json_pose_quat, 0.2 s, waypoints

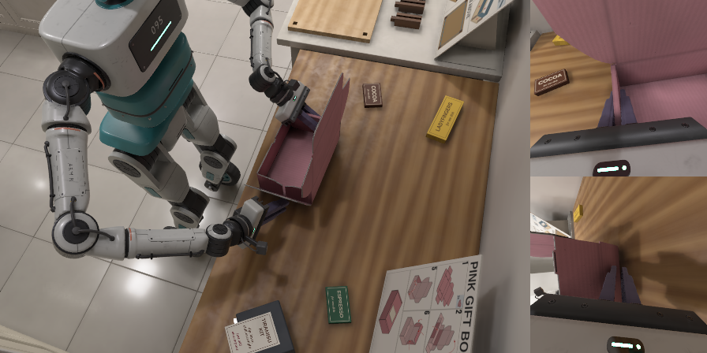R 502 -172 50, 28 76 -59, -20 -56 -81, 12. L 534 118 24, 77 -3 -64, -1 -100 2, 9. Base. Camera 759 -615 1133, -27 41 -87, 92 38 -10
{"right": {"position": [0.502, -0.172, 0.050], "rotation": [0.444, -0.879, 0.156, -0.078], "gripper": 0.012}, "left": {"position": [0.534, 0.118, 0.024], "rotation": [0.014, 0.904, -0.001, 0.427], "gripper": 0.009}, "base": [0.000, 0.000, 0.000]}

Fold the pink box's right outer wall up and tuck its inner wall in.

{"right": {"position": [0.503, -0.171, 0.051], "rotation": [0.446, -0.878, 0.156, -0.078]}, "left": {"position": [0.535, 0.120, 0.018], "rotation": [0.002, 0.899, -0.004, 0.437], "gripper": 0.000}}
